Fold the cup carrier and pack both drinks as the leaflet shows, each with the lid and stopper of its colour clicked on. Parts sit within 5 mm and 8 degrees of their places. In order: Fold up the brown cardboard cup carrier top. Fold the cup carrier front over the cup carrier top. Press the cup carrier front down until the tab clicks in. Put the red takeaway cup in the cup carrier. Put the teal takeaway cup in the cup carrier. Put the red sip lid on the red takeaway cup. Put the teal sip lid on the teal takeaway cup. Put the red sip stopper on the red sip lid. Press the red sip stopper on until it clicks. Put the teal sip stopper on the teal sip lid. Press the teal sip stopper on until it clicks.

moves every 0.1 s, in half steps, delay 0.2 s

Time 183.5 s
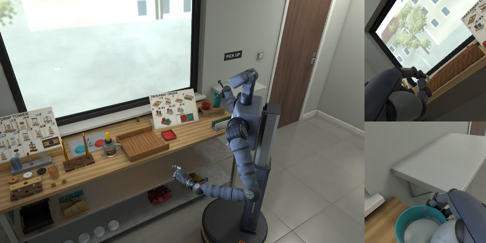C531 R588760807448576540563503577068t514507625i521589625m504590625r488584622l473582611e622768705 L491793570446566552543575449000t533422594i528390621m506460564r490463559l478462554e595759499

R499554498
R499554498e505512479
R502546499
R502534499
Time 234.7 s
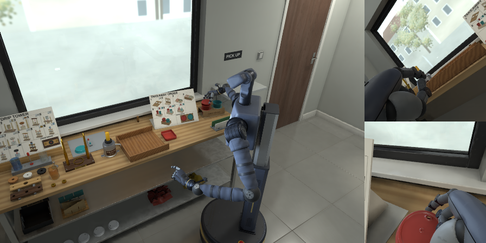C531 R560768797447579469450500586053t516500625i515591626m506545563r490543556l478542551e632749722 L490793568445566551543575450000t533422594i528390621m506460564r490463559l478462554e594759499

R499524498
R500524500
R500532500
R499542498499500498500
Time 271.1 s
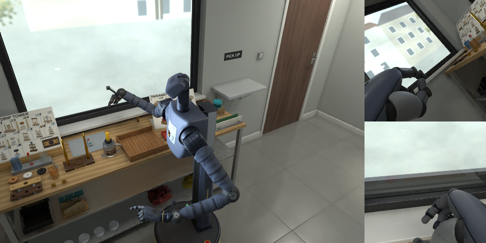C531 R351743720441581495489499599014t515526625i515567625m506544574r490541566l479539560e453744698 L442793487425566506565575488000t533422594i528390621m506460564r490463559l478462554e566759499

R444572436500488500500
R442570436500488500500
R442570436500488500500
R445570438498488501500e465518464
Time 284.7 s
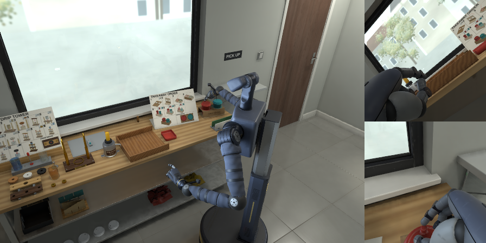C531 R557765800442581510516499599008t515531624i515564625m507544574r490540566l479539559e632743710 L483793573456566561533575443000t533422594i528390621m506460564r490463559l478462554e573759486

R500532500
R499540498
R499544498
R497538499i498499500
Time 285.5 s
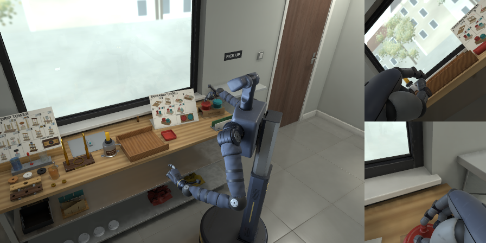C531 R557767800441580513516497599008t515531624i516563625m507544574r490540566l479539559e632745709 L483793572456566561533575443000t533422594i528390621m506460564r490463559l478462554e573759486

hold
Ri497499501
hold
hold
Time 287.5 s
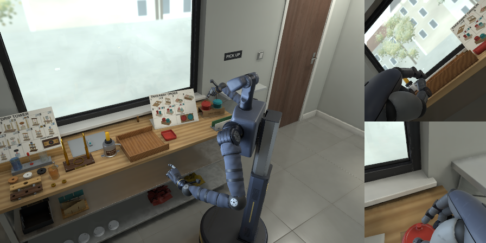C531 R562753791442581510517499599014t515527624i515567625m507544574r490540566l479539559e641741708 L483793573456566561533575443000t533422594i528390621m506460564r490463559l478462554e573759486

R527472402
R523476412499502498500
R517484438
R510490464498500501500
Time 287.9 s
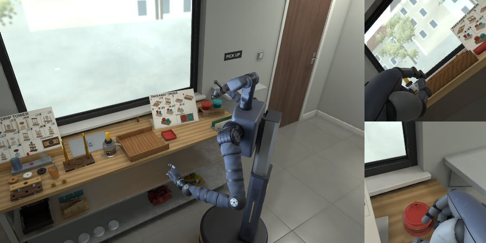C531 R568747769442581512520500598014t515527624i515567625m507544574r490540566l479539559e650747699 L483793572456566561533575443000t533422594i528390621m506460564r490463559l478462554e573759486

R503498484
hold
hold
hold
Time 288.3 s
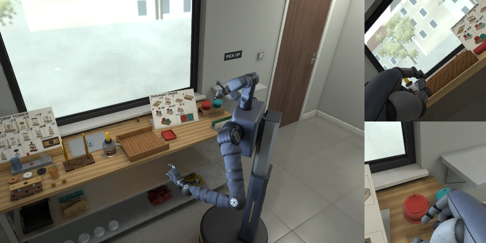C531 R570744760442581512521500598014t515527624i515567625m507544574r490540566l479539559e652750695 L483793572456566561533575443000t533422594i528390621m506460564r490463559l478462554e573759486

hold
B504500505
B511500514
B519500525
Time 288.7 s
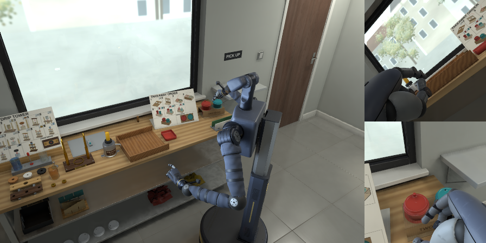C531 R570744759442581512520500598014t515527624i515567625m507544574r490540566l479539559e652750695 L483793573456566561533575443000t533422594i528390621m506460564r490463559l478462554e573759486

R492502501 B526501534
R492502501 L496502500 B533501543
B539502550
B544502558
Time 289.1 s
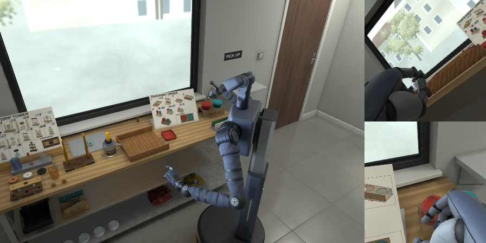C531 R551744760441581508513500599014t515527624i515567625m507544574r490540566l479539559e638750702 L478793567451566557537575445000t533422594i528390621m506460564r490463559l478462554e573759487

R496500500 L499502498 B549503565
B554503570
R495500498 B557504574
B559504578
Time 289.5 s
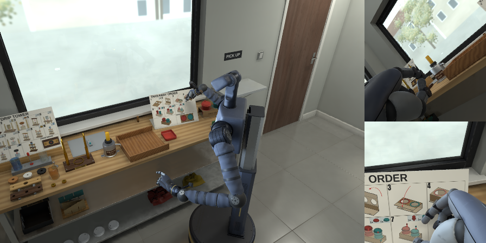C531 R504744755441581497496500600014t515527624i515567625m507544574r490540566l479539559e599750713 L465793552442566548546575452000t533422594i528390621m506460564r490463559l478462554e573759490

B561505579
B561505579
B560504577
B558504574
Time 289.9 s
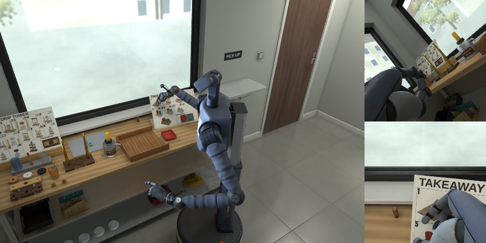C531 R442744735443581484473500596014t515527624i515567625m507544574r490540566l479539559e544749717 L452793529433566533556575465000t533422594i528390621m506460564r490463559l478462554e572759494

B555504573
B551504569
B547503561
B542503553
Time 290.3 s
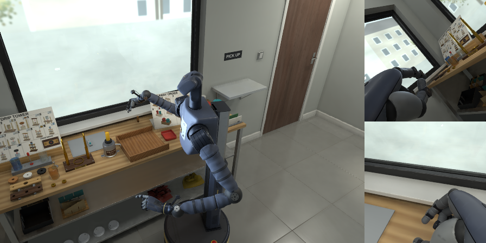C531 R387745702449581471451500587014t515527624i515567625m507544574r490540566l479539559e491749708 L445793504427566517563575479000t533422594i528390621m506460564r490463559l478462554e570759497

B536502546
R505498502 B529502537
B522501528
L501498502 B515501518
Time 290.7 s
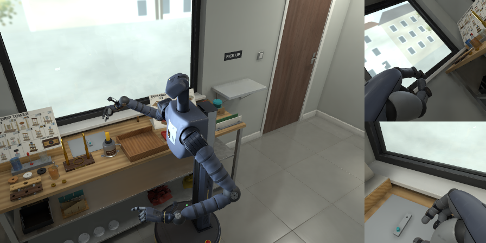C531 R353745669455581463437500577014t515527624i515567625m507544574r490540566l479539559e454749693 L444793484425566504566575490000t533422594i528390621m506460564r490463559l478462554e568759500

R504498505 B507501509
hold
R504498505
hold
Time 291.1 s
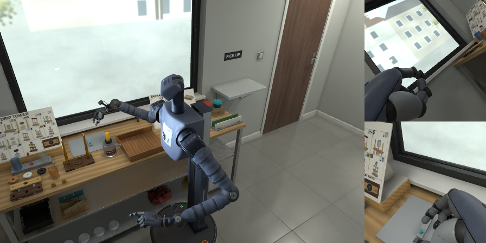C531 R342744657457581460432500574014t515527624i515567625m507544574r490540566l479539559e442750687 L443793477425566500566575494000t533422594i528390621m506460564r490463559l478462554e566759500

hold
hold
hold
hold
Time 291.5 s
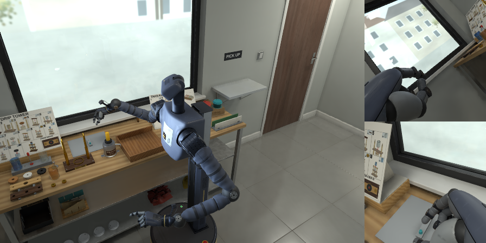C531 R343744658457581460432500574014t515527624i515567625m507544574r490540566l479539559e442750687 L443793478425566499566575493000t533422594i528390621m506460564r490463559l478462554e566759500

hold
hold
R494514502 B500500500
R486530507
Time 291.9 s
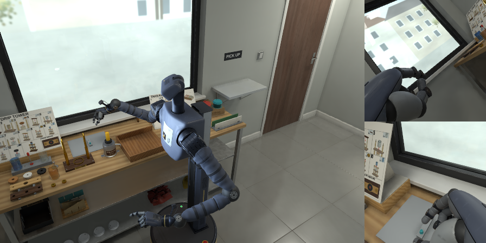C531 R342744657457581460432500573014t515527624i515567625m507544574r490540566l479539559e442750687 L444793477425566499566575494000t533422594i528390621m506460564r490463559l478462554e567759500

R475552514500502500500
R467572519
R461588521500502500500
R456596525e503518484
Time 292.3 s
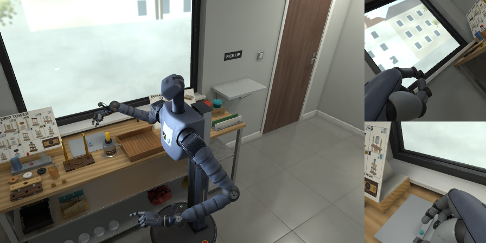C531 R339751659457581460432500574014t515527624i515567625m507544574r490540566l479539559e443752685 L444793477425566499566575494000t533422594i528390621m506460564r490463559l478462554e567759500

R454598526501504502500e496516484
R458596524
R463584520
R470566518500502500500
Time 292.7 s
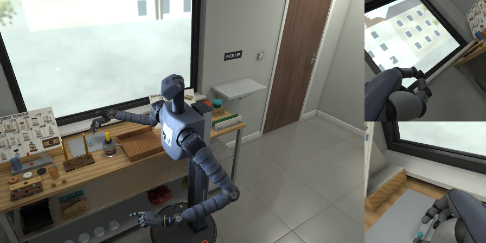C531 R330771664456581461434500575014t515527624i515567625m507544574r490540566l479539559e443755682 L444793477425566499566575494000t533422594i528390621m506460564r490463559l478462554e567759500

R481542511
R489522506
hold
R500502500
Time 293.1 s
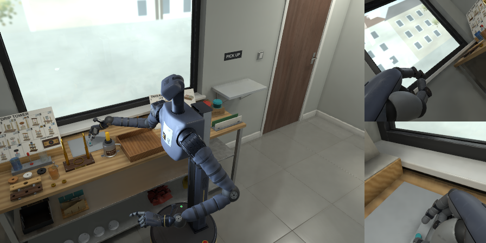C531 R323786668456581461434501575014t515527624i515567625m507544574r490540566l479539559e441758678 L444793477425566499566575494000t533422594i528390621m506460564r490463559l478462554e567759500

hold
R500500500
R500502500
R497514497
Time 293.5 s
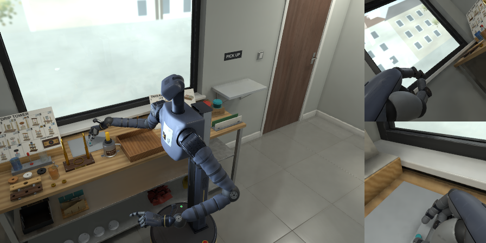C531 R323787668456581461434500576014t515527624i515567625m507544574r490540566l479539559e440758678 L444793477425566499566575494000t533422594i528390621m506460564r490463559l478462554e567759500

R494530496
R493536494
R493534494
R496524495
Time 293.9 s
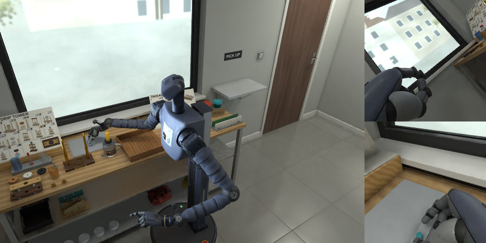C531 R322790667456581461434500576014t515527624i515567625m507544574r490540566l479539559e440759676 L444793477425566499566575494000t533422594i528390621m506460564r490463559l478462554e567759500

R500510500
R500502500
hold
R500500500
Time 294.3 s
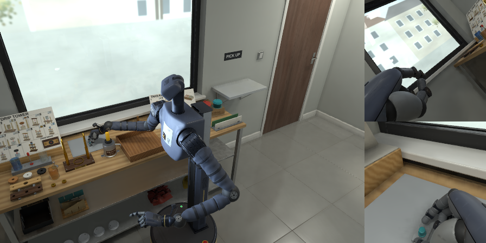C531 R321795667456581461434500576014t515527624i515567625m507544574r490540566l479539559e440761674 L444793477425566499566575494000t533422594i528390621m506460564r490463559l478462554e567759500

Rt500504500i500495500
Rt500505500
Rt500505500i501494500
Rt500505500i501494500
